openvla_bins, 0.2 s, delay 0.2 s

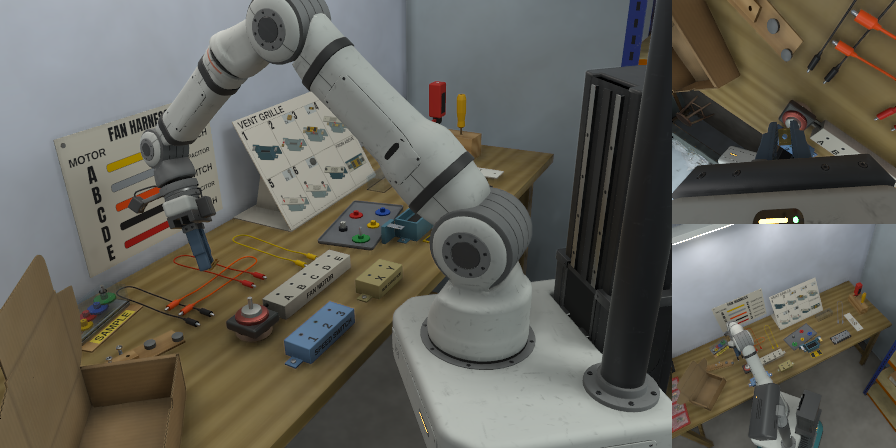R -234 70 1100, 34 94 -3, 7 1 100, 16. Base. Camera 650, -6 -90 -42

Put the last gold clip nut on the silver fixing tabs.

153 119 143 152 183 124 0 128 128 128
